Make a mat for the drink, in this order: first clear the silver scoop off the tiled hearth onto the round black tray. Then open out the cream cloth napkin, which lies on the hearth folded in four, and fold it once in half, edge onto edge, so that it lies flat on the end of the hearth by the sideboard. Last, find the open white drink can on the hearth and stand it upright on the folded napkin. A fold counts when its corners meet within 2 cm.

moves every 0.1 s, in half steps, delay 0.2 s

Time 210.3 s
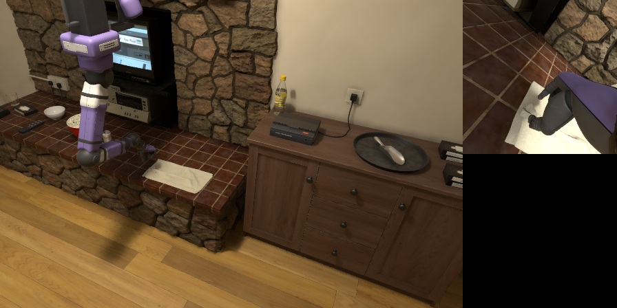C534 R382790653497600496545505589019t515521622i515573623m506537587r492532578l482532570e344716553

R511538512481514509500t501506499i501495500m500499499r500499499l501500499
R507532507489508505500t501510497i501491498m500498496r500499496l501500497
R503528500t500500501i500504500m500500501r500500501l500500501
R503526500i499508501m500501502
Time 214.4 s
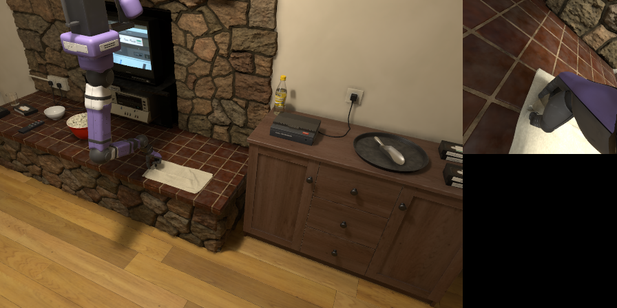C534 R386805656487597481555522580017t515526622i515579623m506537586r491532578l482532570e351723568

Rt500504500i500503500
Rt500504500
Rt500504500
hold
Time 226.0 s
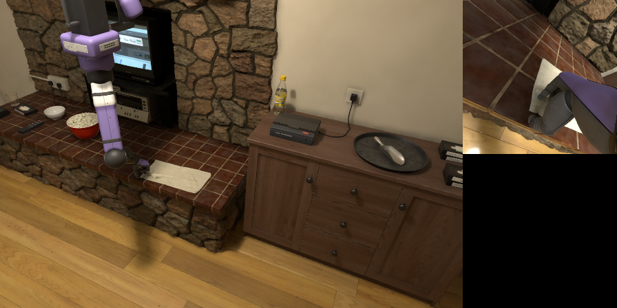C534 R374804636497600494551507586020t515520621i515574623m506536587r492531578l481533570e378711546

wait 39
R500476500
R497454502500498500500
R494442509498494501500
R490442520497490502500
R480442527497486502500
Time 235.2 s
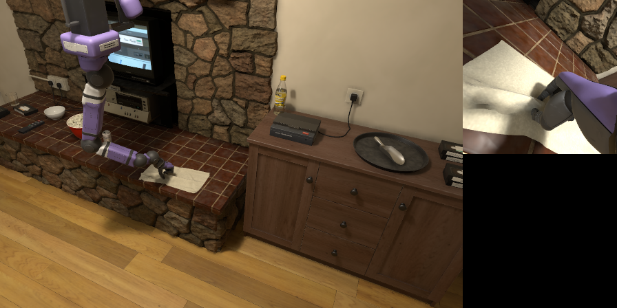C534 R409806636498600497545503589002t515533621i516565622m507533577r492529570l483531561e332722592

R495504494t500479499i500520498r500501503
Rt500485498i500516497m500501503r500501503l500500504
R499504498i500511498m500501503r500501503l500501502
R499502498t499497500i500505499l501501502
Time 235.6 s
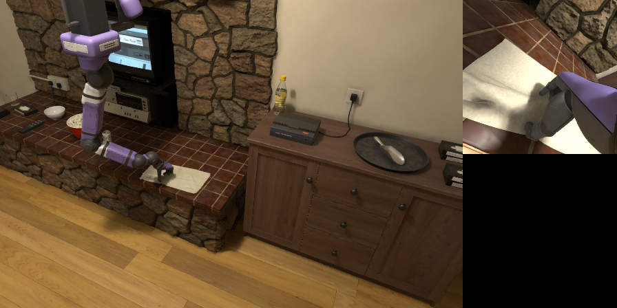C534 R408806634499600497545503589043t515505622i515589622m507535584r492531575l482532568e331722593

Rt500509502i501490502m499500500r500500499l501501500
Rt499502501i500499500m500500501r500500501l501500501
Rt500504501i500496501l500500501
Rt500502500i500497501
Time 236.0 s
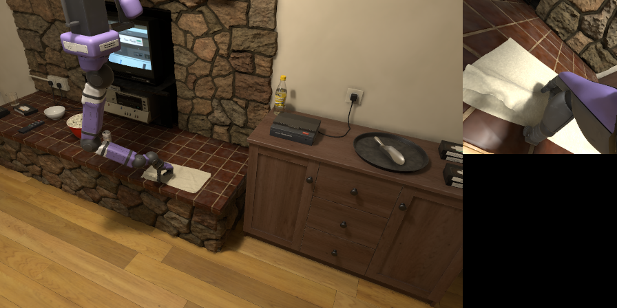C534 R408807634499600497545503589047t515503622i515593621m506536586r492531577l482532570e331722593

Ri500495501m500500499r500500499
Rt500501500i500499500m500501500r500500499
Rt500502500i500496501
Rt501510500i501489502m500499497r500499497l501500498
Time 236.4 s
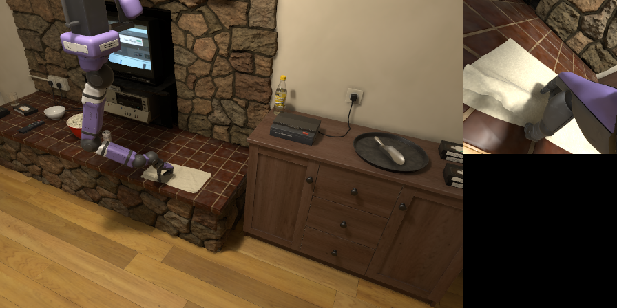C534 R408807634499600497545503589043t515506622i515591622m507536586r492531578l482532570e331722593

R499496498t501516499i501483501m500498496r500499496l502499496
R496474501t501512499i501486501m500498496r500499496
R488456504t500505499i500493500m500498496r500499496l502500496
R476450515t499486500i499513499m500501503r500501503l500501502
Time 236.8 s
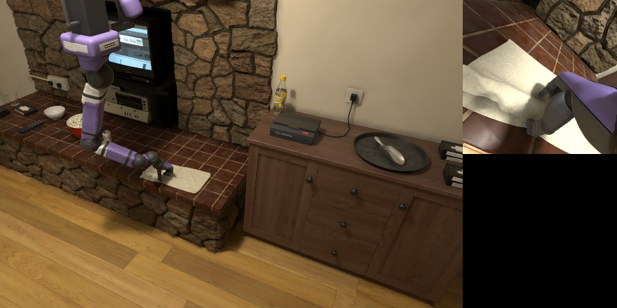C534 R408806634498600497545503589026t516516622i516580623m507535584r492531576l482531568e331722593

R465456523i499515499m500501503r500501503
R462464523l500500502
R478480514m500501503l500501502
R494494505l500501502
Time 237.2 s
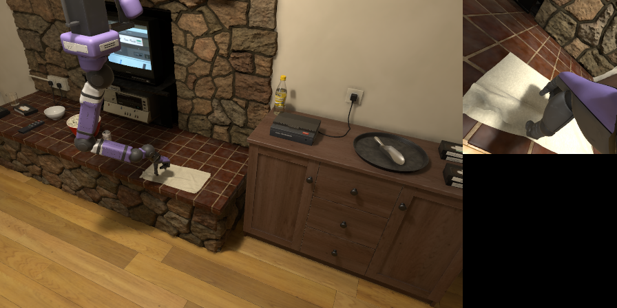C534 R403796637498600497545504589040t515507622i515588622m507535585r492531577l482532568e325720590

hold
R500500500l500500502
hold
R496488515t500491500i500508498
R489470540502498499500t500486500i500513496
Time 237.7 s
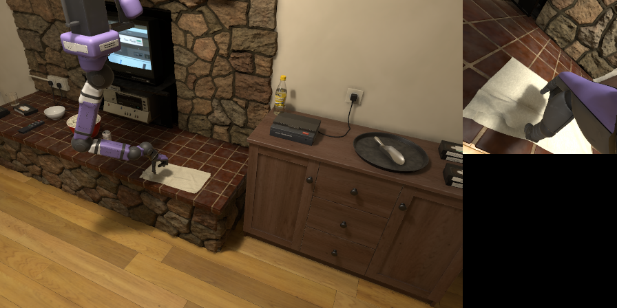C534 R401794638498600497545504589044t515504622i515591622m507536587r492532578l482533570e323719588

R481454559503496498500
R478446568505496496500i501506498
R470446571504496499500
R459454569504494499500
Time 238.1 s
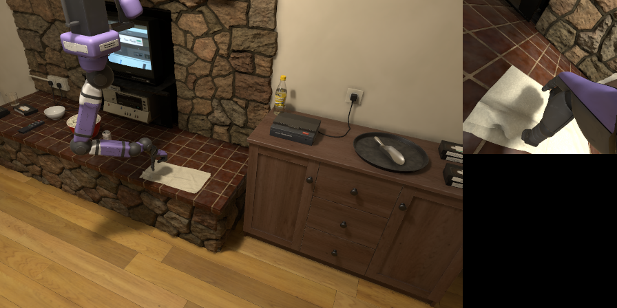C534 R399789645499600497544503590061t515493622i515602619m507536587r492532578l482532570e325718579

R449462566504490499500
R439470559502488499500
R431476555500488500500
R427482553500486500500
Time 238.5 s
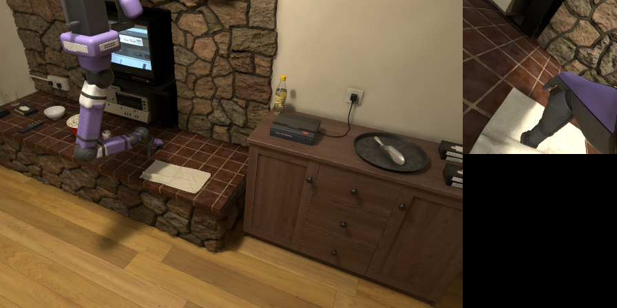C534 R391779659500600500540500592064t515491622i516603618m507536587r492532578l482532570e337719565

R423484554500486500500
R420482556501486502500
R413480561501484502500
R410478563500484500500
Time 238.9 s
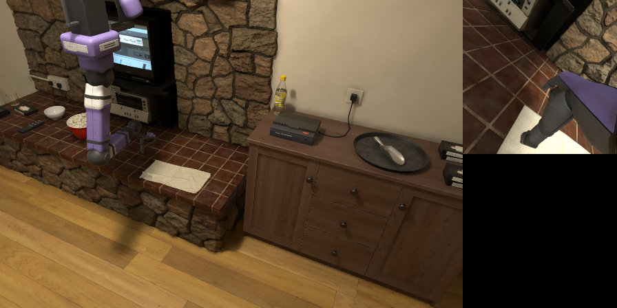C534 R377775670500600500531500595064t515491622i516603618m507536587r492532578l482532570e354721562

R405478567500484500500
R404478565500484500500
R404480562500482500500
R405480564498482501500
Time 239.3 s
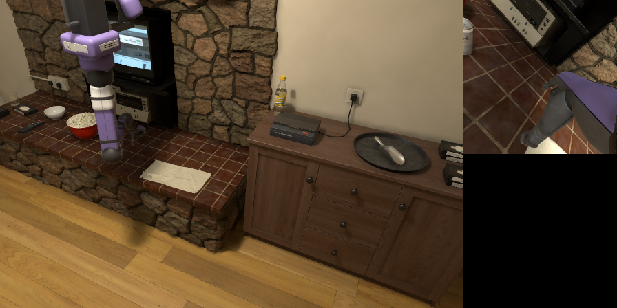C534 R359771683500600500521500598064t515491622i516603618m507536587r492532578l482532570e364724575

R406484561498484501500
R402490559500486500500
R401498555500488500500
R400504553501490502500
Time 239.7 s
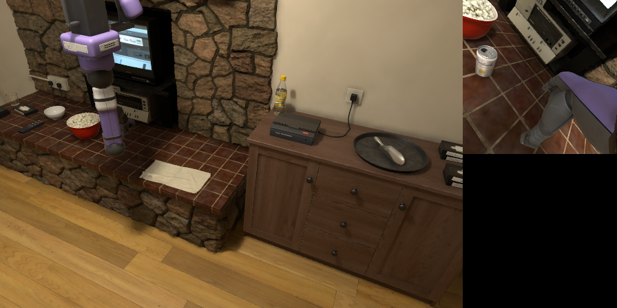C534 R339767696500600500508500600064t515491622i516603618m507536587r492532578l482532570e360726593

R400504553501490502500
R399504551500488500500
R398504554500488500500
R403504553500488500500
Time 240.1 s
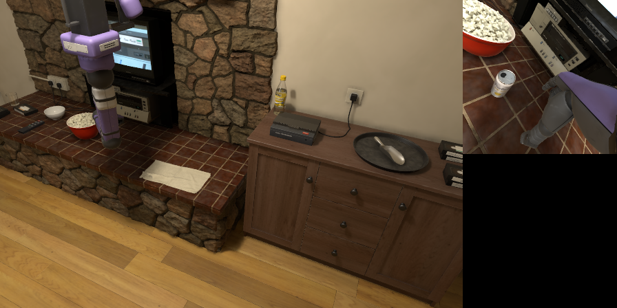C534 R319768707500600500500500600064t515491622i516603618m507536587r492532578l482532570e351725608

R419504542501490502500
R441502531501494502500
R469502515
R488500507
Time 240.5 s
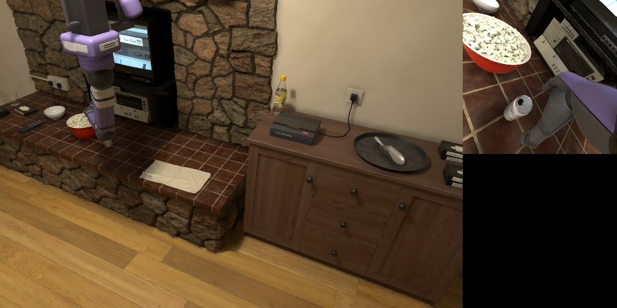C534 R299768718500600500492500600064t515491622i516603618m507536587r492532578l482532570e340721620

hold
hold
hold
hold
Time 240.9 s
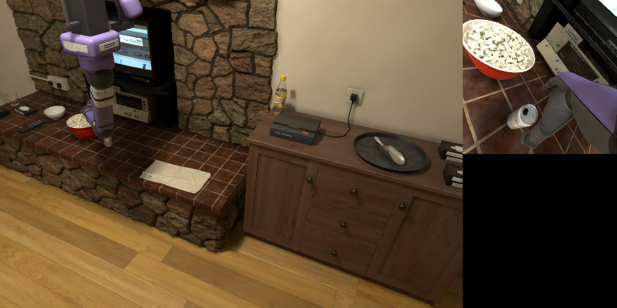C534 R294769720500600500491500600064t515491622i516603618m507536587r492532578l482532570e338719623

hold
Ri501500500m499504507r499500502
Ri503501500m498519524r498506520l499502509
Ri505501500m497541534r496533540l495519528
Rm498559528r496558541l491547534
Rm499552514r498566523l491563520
